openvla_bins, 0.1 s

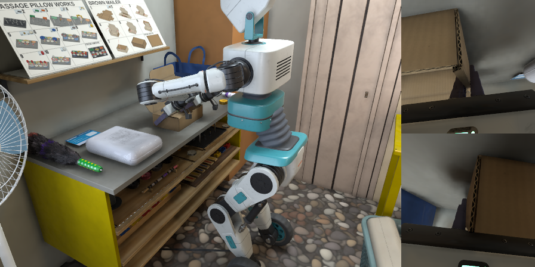R -104 -144 1761, -71 34 61, -50 37 -79, 9. L -222 -60 1576, -63 47 62, -50 37 -79, 9. Base. Camera 624, -2 -91 -42

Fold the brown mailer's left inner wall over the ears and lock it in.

128 128 128 128 128 128 0 128 129 129 131 126 133 1 128 128 128
